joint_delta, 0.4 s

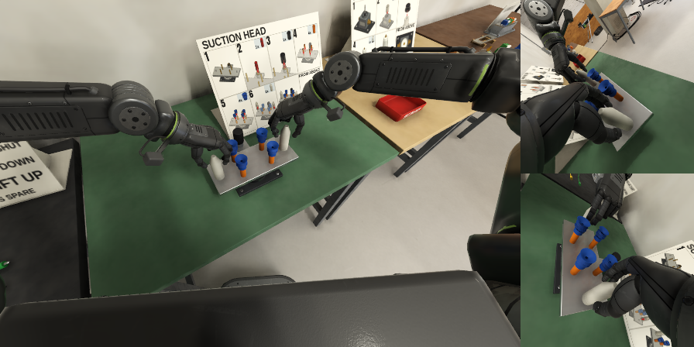R joints 105 46 -112 103 117 -44 -32, 502 -100 123, 0 0 -100, 24 97 0, 36, tips 12 15 104, 20 64 106, 5 64 105, -8 34 56, -18 33 50. L joints 113 52 -119 125 102 -37 -10, 415 90 124, 0 0 -100, -26 96 0, 36, tips 13 -15 104, 20 -64 105, 5 -64 105, -8 -34 55, -18 -33 50. Torso joints 702. Base. Camera 124 -5 509, 54 -4 -84, -7 -100 0

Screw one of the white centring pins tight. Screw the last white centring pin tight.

R500500500500500500500499t500500500i500500500m500500500r500500500l500500500 L505500490509471509542491t500495500i500505500m500504500r500500500l500500500 B500500500
